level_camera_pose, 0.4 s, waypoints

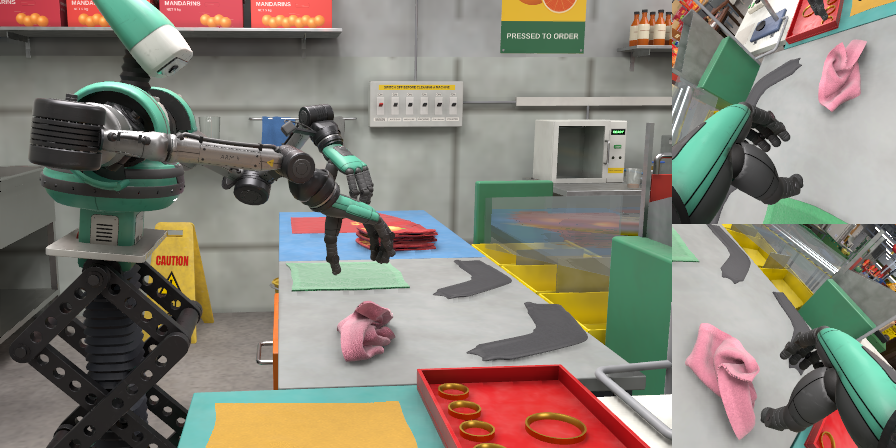R 35 269 1184, 11 99 12, 85 -16 50, 66, tips 15 6 124, 21 87 126, 4 88 125, -12 88 122, -27 92 108. L 16 224 1533, 0 100 0, -70 0 72, 45, tips 15 -17 124, 21 -77 126, 4 -77 125, -12 -78 122, -27 -80 109. Base. Camera 1240, 0 17 99, 100 0 0
R509567546511599512585484550066t500500500i500500500m500500500r500500500l500500500 L504556633500600500430500572045t500500500i500500500m500500500r500500500l500500500 B500500500

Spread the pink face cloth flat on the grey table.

R511576551517594529555467577054t500507500i500492500m500491500r500491500l500491501 L504556633500600500430500572046
